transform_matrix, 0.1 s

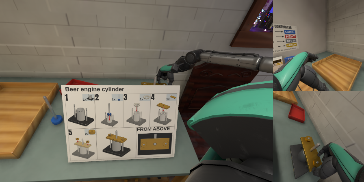R 408 -545 138, -1 0 -100, 100 0 -1, 26, tips 15 18 124, 15 75 125, 6 43 74, -10 40 66, -22 39 59. L 485 249 204, 61 -41 -67, -78 -48 -41, 96, tips 15 12 123, 21 -106 124, 4 -106 125, -13 -107 122, -28 -104 102. Base. Head -41 37. Camera 107 -57 555, 54 -53 -66, -65 -75 6
right matrix: -0.001 1.000 -0.013 0.408 1.000 0.001 -0.003 -0.545 -0.003 -0.013 -1.000 0.138; gripper: 0.026; thumb: 0.015 0.018 0.124; index: 0.015 0.075 0.125; middle: 0.006 0.043 0.074; ring: -0.010 0.040 0.066; little: -0.022 0.039 0.059
left matrix: 0.151 -0.775 0.613 0.485 -0.774 -0.478 -0.414 0.249 0.614 -0.412 -0.673 0.204; gripper: 0.096; thumb: 0.015 0.012 0.123; index: 0.021 -0.106 0.124; middle: 0.004 -0.106 0.125; ring: -0.013 -0.107 0.122; little: -0.028 -0.104 0.102
base: 0.000 0.000 0.000
head: -0.717 0.644

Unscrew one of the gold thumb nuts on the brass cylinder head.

right matrix: -0.001 1.000 -0.014 0.405 1.000 0.001 -0.003 -0.545 -0.003 -0.014 -1.000 0.142; thumb: 0.015 0.018 0.125; index: 0.014 0.075 0.126; middle: 0.006 0.043 0.075; little: -0.021 0.040 0.059
